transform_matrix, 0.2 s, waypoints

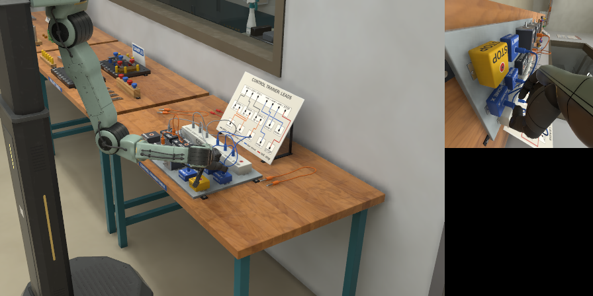R 530 -254 78, 83 3 -55, -3 100 0, 8, tips 22 37 128, 24 76 131, 8 53 90, -13 48 80. Base. Camera -482 -1840 1078, 48 76 -44, 84 -54 1
matrix: -0.553 -0.032 0.832 0.530 -0.017 0.999 0.027 -0.254 -0.833 0.001 -0.553 0.078; gripper: 0.008; thumb: 0.022 0.037 0.128; index: 0.024 0.076 0.131; middle: 0.008 0.053 0.090; ring: -0.013 0.048 0.080
base: 0.000 0.000 0.000

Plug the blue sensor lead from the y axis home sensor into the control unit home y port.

matrix: -0.556 -0.029 0.831 0.547 -0.017 1.000 0.024 -0.254 -0.831 -0.001 -0.556 0.073; gripper: 0.009; thumb: 0.023 0.037 0.128; index: 0.023 0.076 0.131
base: 0.001 0.000 0.000
